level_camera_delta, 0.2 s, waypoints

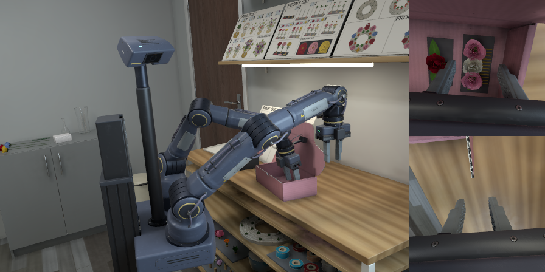R 425 398 1165, 0 100 0, 96 0 28, 35. L 314 523 1294, 20 98 5, 29 -1 -96, 62. Base. Camera 579, -2 24 97, 100 8 0

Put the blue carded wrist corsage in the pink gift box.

R500500500500500500500 L497456514 B500500500
